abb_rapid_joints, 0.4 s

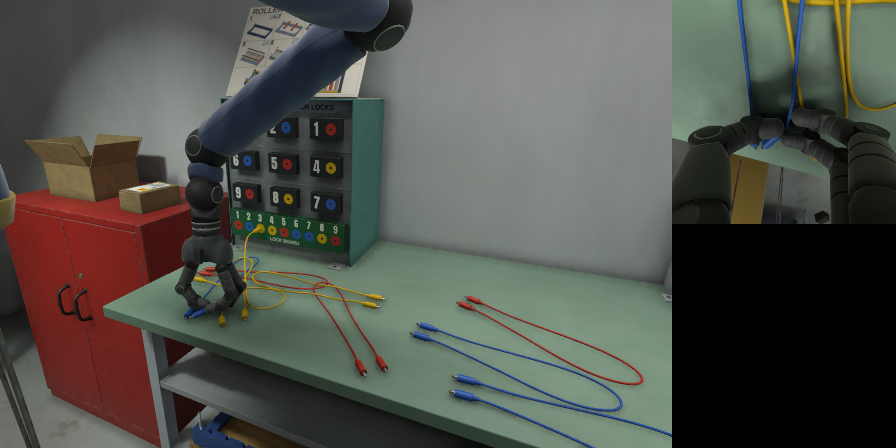R joints 86 17 -126 110 -58 -10 -108, 544 -29 7, -10 -3 -99, 30 -95 0, 1, tips 0 -12 158, 15 18 159, -15 7 159. Torso joints 854. Base. Camera -42 -608 464, 86 40 -31, 42 -91 1
MoveAbsJ [86.1,17.0,-125.5,110.0,-58.1,-9.8,-107.7], vmax, fine, tool0;
g_MoveTo 1.4;
Set_thumb [0.0,-11.7,157.8];
Set_index [15.2,17.9,158.7];
Set_middle [-15.2,6.5,159.5];
Set_torso [854.4];
Set_base [0.0,0.0,0.0];

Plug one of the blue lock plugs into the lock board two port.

MoveAbsJ [87.7,17.4,-124.6,111.6,-59.2,-8.8,-106.7], vmax, fine, tool0;
g_MoveTo 0.0;
Set_thumb [0.0,-10.5,157.2];
Set_index [15.2,16.7,158.5];
Set_middle [-15.2,5.2,159.0];
Set_base [0.2,0.0,0.0];
